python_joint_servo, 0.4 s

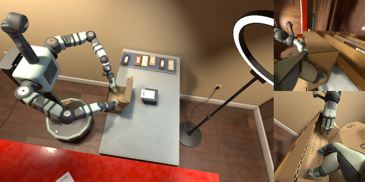R joints 84 23 79 67 41 -15 -111, 575 -49 875, 0 0 -100, 35 94 0, 60, tips 12 6 105, 17 76 106, 3 81 105, -10 82 102. L joints 85 45 71 97 18 7 -141, 567 112 893, 57 3 -82, -8 100 -2, 28, tips 13 -23 104, 18 -63 105, 3 -65 105, -10 -79 102. Torso joints 771. Base. Camera 756 -631 2179, -1 50 -86, 99 14 7
right.servo_j([1.462, 0.399, 1.380, 1.164, 0.722, -0.257, -1.935])
right.gripper.move(0.060)
right.move_thumb(0.012, 0.006, 0.105)
right.move_index(0.017, 0.076, 0.106)
right.move_middle(0.003, 0.081, 0.105)
right.move_ring(-0.010, 0.082, 0.102)
left.servo_j([1.483, 0.779, 1.241, 1.699, 0.312, 0.116, -2.464])
left.gripper.move(0.028)
left.move_thumb(0.013, -0.023, 0.104)
left.move_index(0.018, -0.063, 0.105)
left.move_middle(0.003, -0.065, 0.105)
left.move_ring(-0.010, -0.079, 0.102)
torso.move(0.771)
base.move(0.000, 0.000, 0.000)

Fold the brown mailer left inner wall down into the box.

right.servo_j([1.435, 0.394, 1.365, 1.145, 0.715, -0.252, -1.943])
right.gripper.move(0.070)
right.move_thumb(0.013, -0.001, 0.105)
right.move_index(0.017, 0.080, 0.106)
left.servo_j([1.484, 0.774, 1.242, 1.690, 0.315, 0.109, -2.463])
left.gripper.move(0.007)
left.move_thumb(0.014, -0.034, 0.100)
left.move_index(0.017, -0.052, 0.103)
left.move_middle(0.003, -0.059, 0.104)
left.move_ring(-0.010, -0.075, 0.102)
torso.move(0.770)
